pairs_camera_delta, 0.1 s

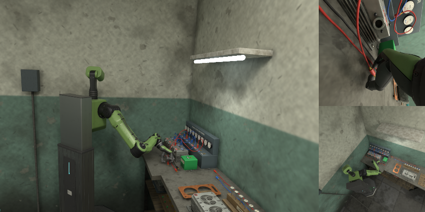R 64 452 1623, -3 92 -40, 100 4 4, 14, tips 17 26 107, 17 68 108, 6 43 75, -10 40 66. Base. Camera 1513, 5 -99 -16

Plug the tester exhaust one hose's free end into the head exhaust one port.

position x=-8 y=+1 z=+0 rotation rx=+0.1 ry=+0.0 rz=+0.3 thumb thumb_x=-1 thumb_y=+0 thumb_z=+0 index index_x=+0 index_y=+0 index_z=+0 middle middle_x=+0 middle_y=+0 middle_z=+0 ring ring_x=+0 ring_y=+0 ring_z=+0 | base forward=+0 left=+0 turn_left=+0.0
